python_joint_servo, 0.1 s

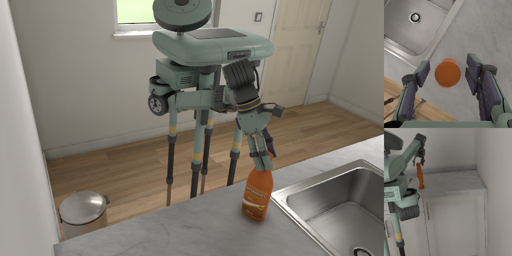R joints -115 108 61 60 117 110 -56, 214 674 219, -25 43 -87, 87 50 0, 62. Torso joints 592. Camera 747 1144 679, -45 -75 -49, -87 48 7
arm.servo_j([-2.015, 1.890, 1.062, 1.047, 2.045, 1.919, -0.977])
arm.gripper.move(0.062)
torso.move(0.592)

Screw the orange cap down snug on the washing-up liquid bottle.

arm.servo_j([-1.995, 1.898, 1.077, 1.023, 2.061, 1.939, -1.031])
